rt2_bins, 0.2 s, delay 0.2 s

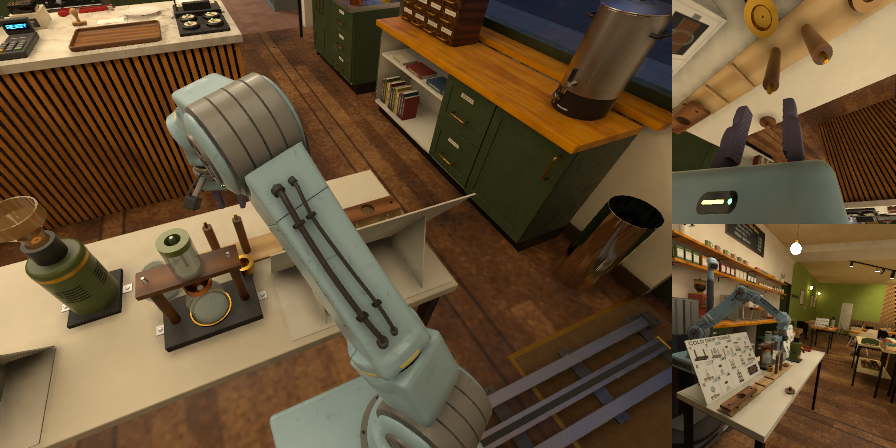R 607 189 179, -1 0 -100, 35 94 0, 37. Base. Camera 13 154 696, 62 -26 -74, -38 -92 0

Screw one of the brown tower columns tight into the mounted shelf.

0 128 126 108 128 128 128 124 128 128 128
